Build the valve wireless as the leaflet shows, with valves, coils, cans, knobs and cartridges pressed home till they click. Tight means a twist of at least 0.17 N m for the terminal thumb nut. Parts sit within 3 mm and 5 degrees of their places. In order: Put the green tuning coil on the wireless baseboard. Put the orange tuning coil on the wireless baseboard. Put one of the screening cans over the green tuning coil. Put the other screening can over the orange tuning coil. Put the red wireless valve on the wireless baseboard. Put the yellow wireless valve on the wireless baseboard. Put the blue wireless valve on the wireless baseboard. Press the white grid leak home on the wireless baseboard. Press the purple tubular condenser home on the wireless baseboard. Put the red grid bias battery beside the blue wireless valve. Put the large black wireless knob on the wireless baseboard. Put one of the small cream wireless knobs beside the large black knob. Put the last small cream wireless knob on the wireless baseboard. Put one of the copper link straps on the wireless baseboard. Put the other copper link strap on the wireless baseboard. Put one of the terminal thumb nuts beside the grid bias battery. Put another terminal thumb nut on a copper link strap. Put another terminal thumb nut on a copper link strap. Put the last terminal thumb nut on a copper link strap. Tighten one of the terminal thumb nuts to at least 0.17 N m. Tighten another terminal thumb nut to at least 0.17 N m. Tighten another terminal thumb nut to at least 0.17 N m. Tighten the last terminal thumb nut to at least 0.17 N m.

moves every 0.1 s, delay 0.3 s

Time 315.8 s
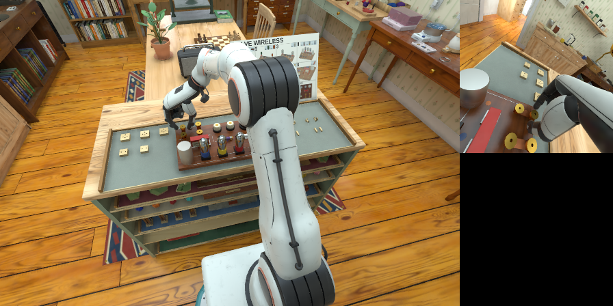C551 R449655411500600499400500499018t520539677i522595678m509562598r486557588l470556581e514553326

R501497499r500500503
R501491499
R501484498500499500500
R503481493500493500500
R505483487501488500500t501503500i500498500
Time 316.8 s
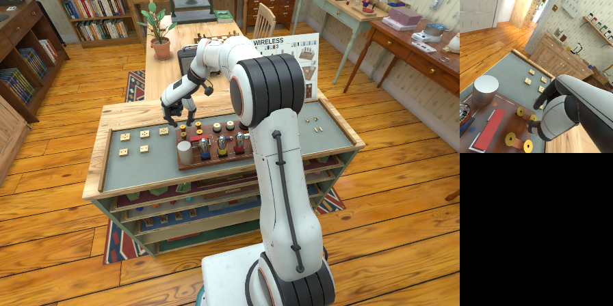C551 R450647407500600501401500484014t521542677i522593678m509561605r486557594l469555585e514551323

Rt500501500i500498500m500501500r499500500l501500500
R501500500t500505499i500495499m500500499r500500499l500500499
Rt499494502i499505502m500500503r500500502l500499502
Rl500500501
hold
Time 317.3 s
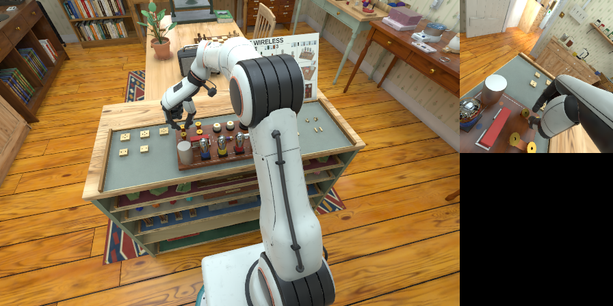C551 R451648405500600500402500478000t522551675i523583676m509562603r486557592l470556583e514551324

Rt500498500
R500504499
R500509499
R500512499
R498510499
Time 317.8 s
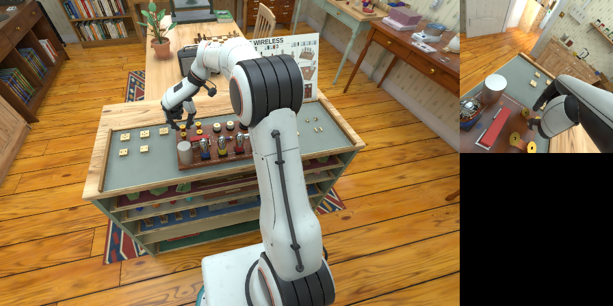C551 R451649405500600500402500478008t521545677i522588678m509562606r486557593l470556585e514552324

R491506497
R485502495
R493499493
R506499490
R510500485
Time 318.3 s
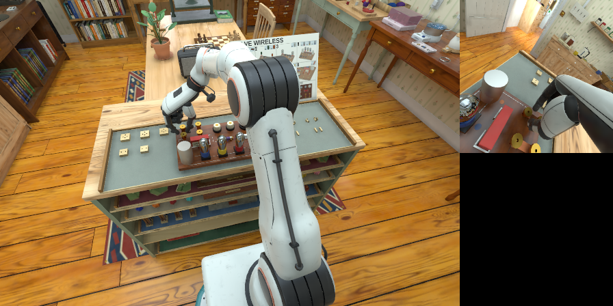C551 R449654404500600499402500478009t521545677i522588678m509562606r486557593l470556585e513553325

R507499480t506502500
R500499479t508504500
R498499483t509508499
R514499494t506511498
R531499504t503509498
